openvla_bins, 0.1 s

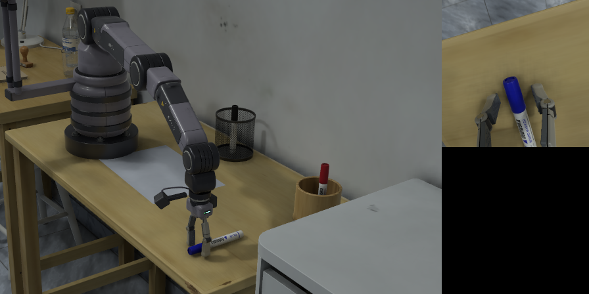R -48 207 1555, -4 92 39, -61 -33 72, 42. Camera 820, 4 -92 -39

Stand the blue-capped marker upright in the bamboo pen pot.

128 128 128 128 128 128 4
